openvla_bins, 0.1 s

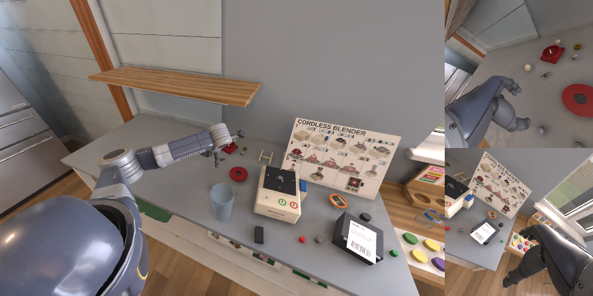R 506 205 245, 0 77 64, 48 -56 68, 96, tips 15 -12 123, 21 106 124, 4 106 125, -13 107 122, -28 104 102. L -43 53 730, 0 77 63, 42 57 -70, 62, tips 15 -8 124, 23 -85 126, 6 -86 126, -10 -40 66, -21 -39 60. Base. Head 28 39. Camera 656, 0 -77 -64

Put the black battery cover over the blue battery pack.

128 128 128 128 128 128 255 128 128 128 128 128 128 128 128 128 128 128 128 128 128 128 135 130 119 128 132 131 177 128 131 128 128 125 128 128 126 128 128 128 128 128 128 128 128 128 128 128 128
